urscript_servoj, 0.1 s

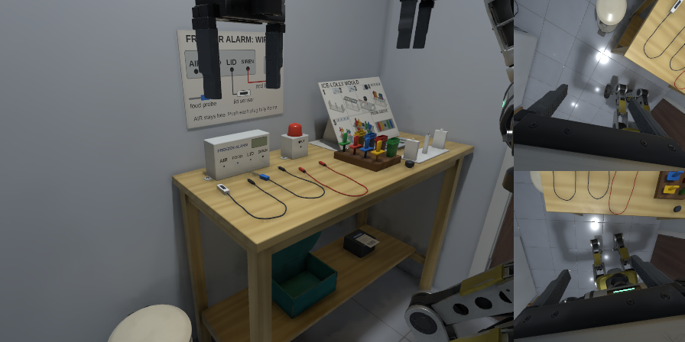R joints 152 4 -100 80 -28 98 -105, 275 50 396, 0 0 -100, 0 -100 0, 110. L joints -11 131 24 82 129 -102 10, 384 412 345, 0 0 -100, 0 -100 0, 110. Torso joints 313. Base. Camera 123 719 382, 58 -73 -37, -78 -62 -2
servoj([2.6588, 0.0612, -1.7424, 1.3917, -0.4899, 1.7033, -1.8359]) # right
rq_move(0) # right
servoj([-0.1907, 2.2821, 0.4158, 1.4354, 2.2587, -1.7827, 0.1669]) # left
rq_move(0) # left
set_torso([0.313])
set_base([0.000, 0.000, 0.0000])

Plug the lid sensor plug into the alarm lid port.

servoj([2.6596, 0.0611, -1.7419, 1.3924, -0.4896, 1.7025, -1.8351]) # right
servoj([-0.1904, 2.2828, 0.4155, 1.4355, 2.2582, -1.7836, 0.1667]) # left
set_base([0.018, 0.001, 0.1191])
